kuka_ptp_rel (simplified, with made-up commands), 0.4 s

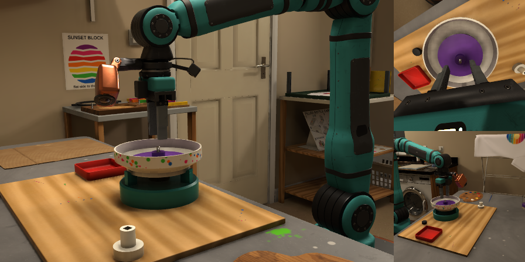R joints 32 -3 108 0 76 0, 530 -298 158, 0 -1 -100, 54 84 -1, 48. Camera 1222 253 316, -83 -54 -18, -54 84 -2

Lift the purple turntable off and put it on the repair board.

; hold
